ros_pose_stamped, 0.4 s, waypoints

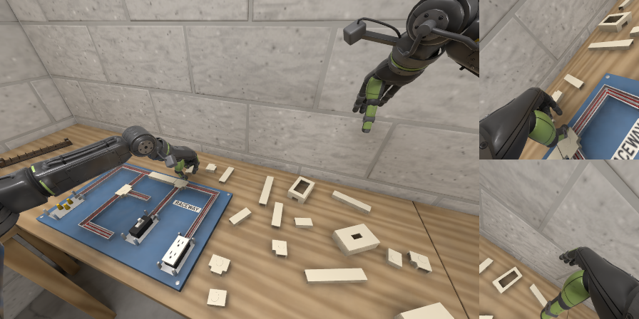R 564 -210 311, 0 0 -100, 98 -19 0, 96, tips 15 -12 123, 21 106 124, 4 106 125, -13 107 122, -28 104 102. L 569 268 59, 8 0 -100, -85 52 -7, 10, tips 16 -28 123, 16 -64 124, 6 -43 72, -10 -40 64, -21 -39 58. Base. Camera 110 15 491, 79 13 -60, 16 -99 0
right_pose: {position: {x: 0.5642, y: -0.2104, z: 0.3113}, orientation: {x: 0.771, y: 0.637, z: 0.002, w: 0.000}}
right_gripper: {position: 0.0960}
right_thumb: {thumb_x: 0.0149, thumb_y: -0.0120, thumb_z: 0.1231}
right_index: {index_x: 0.0211, index_y: 0.1057, index_z: 0.1242}
right_middle: {middle_x: 0.0039, middle_y: 0.1063, middle_z: 0.1253}
right_ring: {ring_x: -0.0125, ring_y: 0.1067, ring_z: 0.1216}
right_little: {little_x: -0.0282, little_y: 0.1044, little_z: 0.1022}
left_pose: {position: {x: 0.5688, y: 0.2681, z: 0.0589}, orientation: {x: -0.489, y: 0.871, z: -0.018, w: 0.037}}
left_gripper: {position: 0.0104}
left_thumb: {thumb_x: 0.0158, thumb_y: -0.0284, thumb_z: 0.1229}
left_index: {index_x: 0.0161, index_y: -0.0643, index_z: 0.1237}
left_middle: {middle_x: 0.0063, middle_y: -0.0434, middle_z: 0.0720}
left_ring: {ring_x: -0.0098, ring_y: -0.0402, ring_z: 0.0644}
left_little: {little_x: -0.0212, little_y: -0.0393, little_z: 0.0581}
base: {forward: 0.0000, left: 0.0000, turn_left: 0.000}

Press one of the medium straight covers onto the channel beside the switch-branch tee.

right_pose: {position: {x: 0.5628, y: -0.2117, z: 0.3118}, orientation: {x: 0.771, y: 0.637, z: 0.002, w: 0.000}}
left_pose: {position: {x: 0.5313, y: 0.1338, z: 0.0648}, orientation: {x: -0.263, y: 0.964, z: -0.027, w: 0.023}}
left_gripper: {position: 0.0226}
left_thumb: {thumb_x: 0.0146, thumb_y: -0.0206, thumb_z: 0.1248}
left_index: {index_x: 0.0147, index_y: -0.0733, index_z: 0.1257}
left_middle: {middle_x: 0.0063, middle_y: -0.0435, middle_z: 0.0740}
left_ring: {ring_x: -0.0098, ring_y: -0.0400, ring_z: 0.0661}
left_little: {little_x: -0.0212, little_y: -0.0393, little_z: 0.0597}
base: {forward: -0.0003, left: 0.0000, turn_left: 0.000}
